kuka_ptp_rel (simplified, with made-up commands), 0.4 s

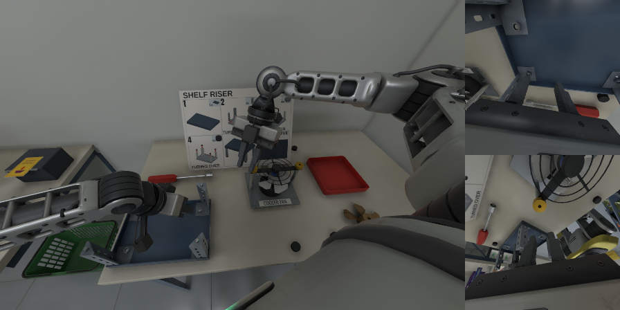R joints 85 63 -87 116 -69 81 108, 346 -190 174, -22 36 -91, -85 -53 0, 24. L joints 74 32 -98 118 59 -64 54, 364 12 60, 17 -31 -93, 62 77 -14, 50. Torso joints 484. Base. Head -26 46. Camera 113 -35 498, 63 -30 -72, -44 -90 0

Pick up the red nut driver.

L: PTP_REL {A1 -1.35, A2 -1.80, A3 3.48, A4 -4.69, A5 1.96, A6 -3.74, A7 12.01}
